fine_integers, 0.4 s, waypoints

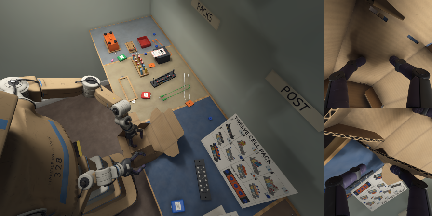R 398 -109 939, 80 8 -59, 35 74 57, 47, tips 0 -31 146, 0 32 146. L 419 34 869, 18 -27 -95, 83 56 0, 47, tips 0 31 146, 0 -32 147. Base. Camera 382 -319 1869, 24 44 -86, 90 -43 3
39837,-10895,93870,7664,21154,4918,4699,0,-3146,14574,0,3213,14648,41886,3364,86940,13359,25159,-2233,4655,0,3098,14630,0,-3217,14681,0,0,0

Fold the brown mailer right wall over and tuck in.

37901,-14324,94600,7916,19884,7131,4804,0,-3069,14561,0,3283,14758,41551,3492,86096,13487,25211,-2092,4348,0,2850,14619,0,-3192,14793,12,-14,0
